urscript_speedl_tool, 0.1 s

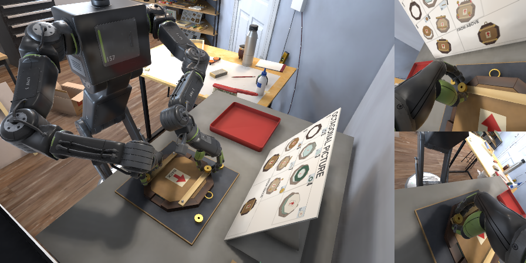R -141 578 469, -1 100 0, -5 0 100, 25, tips 15 26 124, 24 66 125, 6 67 126, -10 42 56, -22 42 51. L 56 578 510, 0 100 0, -100 0 -6, 25, tips 15 -27 125, 23 -68 125, 6 -66 125, -10 -43 56, -22 -41 51. Base. Camera 632, 2 64 77, 100 -4 0

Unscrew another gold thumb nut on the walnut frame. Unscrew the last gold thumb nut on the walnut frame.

speedl(in_tool([-0.004, -0.002, -0.005, 0.00, 0.02, 2.07]), a=5) # right
rq_move(178) # right
set_thumb([0.000, 0.000, 0.000]) # right
set_index([0.000, 0.000, 0.000]) # right
set_middle([0.000, 0.000, 0.000]) # right
set_ring([0.000, 0.015, -0.006]) # right
set_little([-0.011, 0.008, -0.008]) # right
speedl(in_tool([-0.004, -0.001, -0.003, 0.01, 0.00, 2.03]), a=5) # left
rq_move(181) # left
set_thumb([0.000, 0.000, 0.000]) # left
set_index([-0.003, 0.014, 0.000]) # left
set_middle([0.000, 0.000, 0.000]) # left
set_ring([0.001, -0.006, 0.027]) # left
set_little([0.000, 0.000, 0.010]) # left
set_base([0.000, 0.000, 0.00])
